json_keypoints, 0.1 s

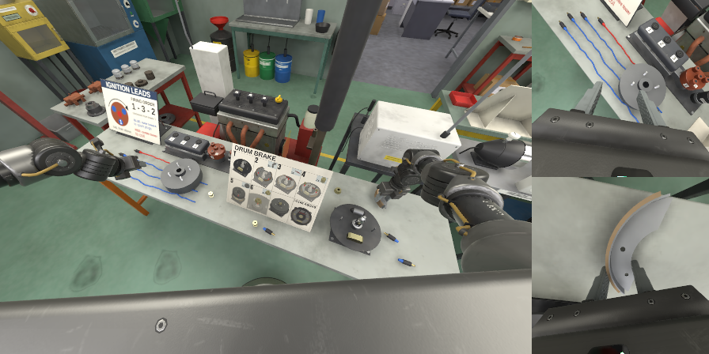R 513 -589 25, 0 0 -100, -4 -100 0, 38. L 593 493 246, 61 19 -77, 29 -96 0, 62. Base. Camera 125 -3 786, 59 -3 -81, -5 -100 0
{"right": {"points": [512.9, -588.9, 145.2, 513.7, -559.9, 25.2, 511.4, -618.2, 25.3]}, "left": {"points": [519.7, 470.4, 337.6, 605.4, 453.5, 245.7, 581.6, 532.0, 245.6]}, "base": [0.0, 0.0, 0.000]}

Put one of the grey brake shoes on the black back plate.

{"right": {"points": [513.7, -589.6, 162.3, 515.7, -566.2, 42.3, 510.8, -613.1, 42.3]}, "left": {"points": [518.8, 469.8, 338.1, 604.6, 452.9, 246.2, 580.7, 531.4, 246.2]}, "base": [0.0, 0.0, 0.001]}
